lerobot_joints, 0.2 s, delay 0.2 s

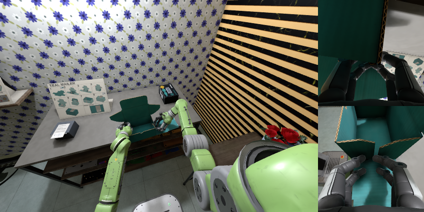R joints 13 13 50 27 87 -124 32, 570 -139 833, -1 71 -71, 100 2 0, 15, tips 19 -20 146, 18 11 143, -18 20 146, -18 -21 146. L joints -20 -27 50 85 -2 -63 -43, 594 85 893, 84 -1 -54, -6 99 -12, 4, tips 18 14 145, 18 -6 143, -18 -4 146, -18 6 146. Torso joints 673. Base. Camera 106 -24 1524, 69 -20 -70, -28 -96 0
{"right_j1.pos": 13.4, "right_j2.pos": 12.9, "right_j3.pos": 49.6, "right_j4.pos": 26.9, "right_j5.pos": 87.0, "right_j6.pos": -123.8, "right_j7.pos": 32.3, "right_grip.pos": 12, "right_thumb_x.pos": 18.5, "right_thumb_y.pos": -19.7, "right_thumb_z.pos": 145.8, "right_index_x.pos": 18.4, "right_index_y.pos": 11.5, "right_index_z.pos": 143.3, "right_middle_x.pos": -18.4, "right_middle_y.pos": 20.2, "right_middle_z.pos": 146.1, "right_ring_x.pos": -18.4, "right_ring_y.pos": -20.7, "right_ring_z.pos": 146.4, "left_j1.pos": -19.5, "left_j2.pos": -26.9, "left_j3.pos": 49.7, "left_j4.pos": 85.2, "left_j5.pos": -2.3, "left_j6.pos": -63.0, "left_j7.pos": -42.8, "left_grip.pos": 4, "left_thumb_x.pos": 17.8, "left_thumb_y.pos": 14.0, "left_thumb_z.pos": 145.4, "left_index_x.pos": 18.4, "left_index_y.pos": -6.5, "left_index_z.pos": 143.3, "left_middle_x.pos": -18.4, "left_middle_y.pos": -4.1, "left_middle_z.pos": 145.9, "left_ring_x.pos": -18.4, "left_ring_y.pos": 6.2, "left_ring_z.pos": 146.1, "t1.pos": 673.2, "forward.pos": 0.0, "left.pos": 0.0, "turn_left.pos": 0.0}

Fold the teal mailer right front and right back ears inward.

{"right_j1.pos": 8.8, "right_j2.pos": 10.6, "right_j3.pos": 50.8, "right_j4.pos": 28.7, "right_j5.pos": 85.1, "right_j6.pos": -119.6, "right_j7.pos": 34.0, "right_grip.pos": 21, "right_thumb_x.pos": 18.9, "right_thumb_y.pos": -21.1, "right_thumb_z.pos": 145.9, "right_index_x.pos": 18.4, "right_index_y.pos": 21.0, "right_index_z.pos": 146.5, "right_middle_x.pos": -18.4, "right_middle_y.pos": 21.2, "right_middle_z.pos": 146.1, "right_ring_x.pos": -18.4, "right_ring_y.pos": -21.2, "right_ring_z.pos": 146.4, "left_j1.pos": -19.2, "left_j2.pos": -26.3, "left_j3.pos": 49.0, "left_j4.pos": 83.4, "left_j5.pos": -1.0, "left_j6.pos": -63.6, "left_j7.pos": -43.4, "left_grip.pos": 0, "left_thumb_x.pos": 17.9, "left_thumb_y.pos": 1.1, "left_thumb_z.pos": 139.8, "left_index_x.pos": 18.4, "left_index_y.pos": 7.4, "left_index_z.pos": 136.2, "left_middle_x.pos": -18.4, "left_middle_y.pos": 19.8, "left_middle_z.pos": 132.8, "left_ring_x.pos": -18.4, "left_ring_y.pos": -16.7, "left_ring_z.pos": 134.0, "t1.pos": 672.1, "forward.pos": 0.0, "left.pos": 0.0, "turn_left.pos": 0.0}
